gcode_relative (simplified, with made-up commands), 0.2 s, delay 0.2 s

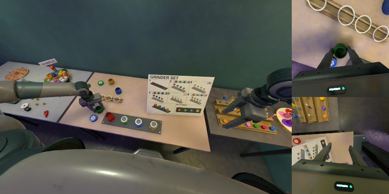R 383 -351 1052, 0 0 -100, -98 21 0, 74. L 418 446 820, 0 0 -100, 54 -84 0, 60. Base. Head 10 55. Camera 125 13 1517, 56 10 -82, 17 -98 0

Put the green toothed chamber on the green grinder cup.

T2 G91 G1 X-0.1 Y0.2 Z4.5 A0.0 B0.1 C3.3 S50.1
